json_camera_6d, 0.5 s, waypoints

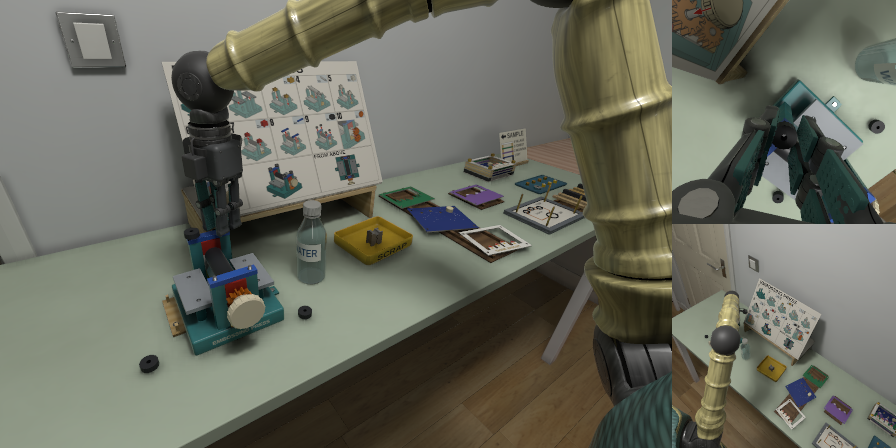R -208 -9 624, -5 87 49, 86 29 -43, 21. Base. Camera 458, 5 -87 -49
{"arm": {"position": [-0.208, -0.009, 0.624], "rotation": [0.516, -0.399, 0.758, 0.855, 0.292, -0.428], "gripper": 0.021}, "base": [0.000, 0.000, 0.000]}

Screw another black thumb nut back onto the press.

{"arm": {"position": [-0.208, -0.009, 0.624], "rotation": [0.708, -0.314, 0.632, 0.704, 0.380, -0.600], "gripper": 0.012}, "base": [0.000, 0.000, 0.000]}
